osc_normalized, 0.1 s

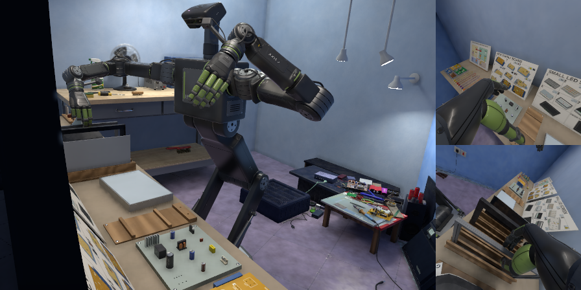R 403 -346 174, 0 0 -100, 24 97 0, 21, tips 15 29 124, 24 65 126, 6 65 125, -10 40 66, -22 39 59. L 438 328 388, 35 -42 -84, -76 -65 1, 96, tips 15 12 123, 21 -106 124, 4 -106 125, -13 -107 122, -28 -104 102. Base. Camera 1064 946 513, -73 -62 -29, -66 75 5

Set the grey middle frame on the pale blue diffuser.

[0.000, 0.000, 0.000, 0.000, 0.000, 0.000, 0.57, 0.000, 0.000, 0.000, 0.000, 0.000, 0.000, 0.000, 0.000, 0.000, 0.000, 0.000, 0.000, 0.000, 0.000, 0.000, 0.000, 0.000, 0.000, 0.000, 0.000, 0.000, -1.00, 0.000, 0.000, 0.000, 0.000, 0.000, 0.000, 0.000, 0.000, 0.000, 0.000, 0.000, 0.000, 0.000, 0.000, 0.000, 0.000, 0.000, 0.000]
